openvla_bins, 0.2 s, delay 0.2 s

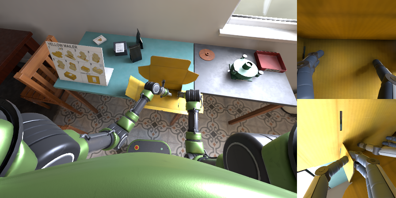R 247 -32 887, -30 -12 94, -94 -14 -32, 0, tips 0 -3 144, 12 11 148, -12 10 147. L 106 -48 935, 7 2 100, 97 22 -7, 125, tips 0 73 143, 12 -63 147, -12 -74 144. Base. Camera 1622, 0 -43 -90

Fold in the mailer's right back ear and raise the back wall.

126 128 128 127 131 138 0 128 128 128 128 128 128 128 128 128 120 120 102 133 129 134 198 128 122 129 128 131 129 128 133 129 128 128 128
